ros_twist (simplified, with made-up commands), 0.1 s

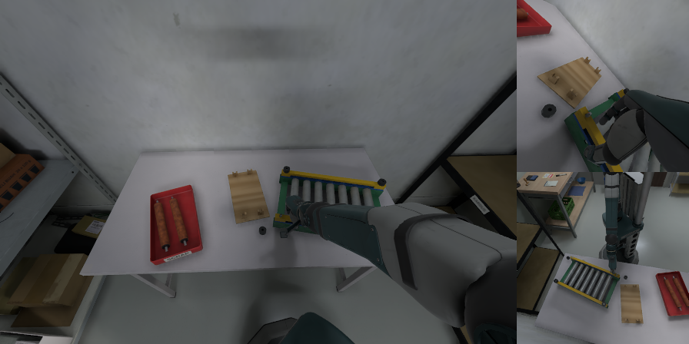R 302 403 114, 2 -1 -100, 51 86 0, 27, tips 15 16 124, 15 74 125, 6 44 74. Base. Head 48 49. Camera -8 231 742, 44 49 -75, 74 -67 0

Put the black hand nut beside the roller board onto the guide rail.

twist: {linear: {x: -0.147, y: 0.149, z: -0.054}, angular: {x: -0.03, y: 0.04, z: 0.36}}
gripper: {position: 0.027}
thumb: {thumb_x: 0.000, thumb_y: 0.000, thumb_z: 0.000}
index: {index_x: 0.000, index_y: 0.000, index_z: 0.000}
middle: {middle_x: 0.000, middle_y: 0.000, middle_z: 0.000}
cmd_vel: {linear: {x: 0.000, y: 0.000}, angular: {z: 0.00}}
head: {pan: 0.00, tilt: 0.00}
